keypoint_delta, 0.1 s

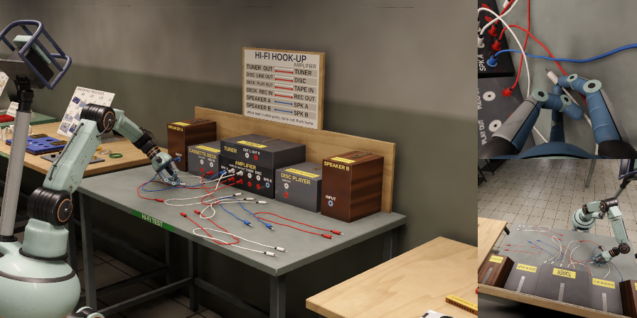R -250 731 2523, 66 70 -26, -65 71 27, 16, tips 0 29 101, 9 4 144, -9 5 144. Base. Camera 745, 0 24 97, 100 0 0

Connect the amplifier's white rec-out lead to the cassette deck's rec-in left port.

R500495500491510504509490496t500500500i494502498m504502499 B500500500
